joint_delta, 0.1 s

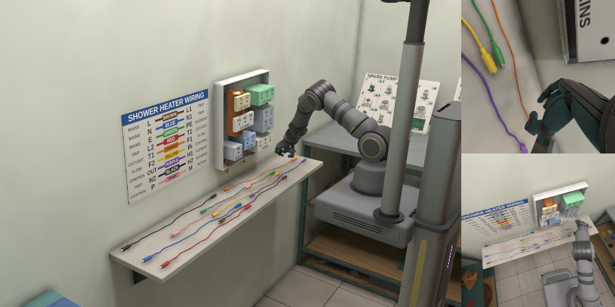R joints 1 57 -31 89 -73 -10 51, 567 -261 52, -4 -51 -86, 99 6 -9, 12, tips 14 22 91, 14 57 92, 6 37 62. Torso joints 589. Base. Camera -470 1410 835, 59 -72 -37, -77 -63 1

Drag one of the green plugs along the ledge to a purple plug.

R339502384620767420352501t500500500i500500500m500500500 B500500500
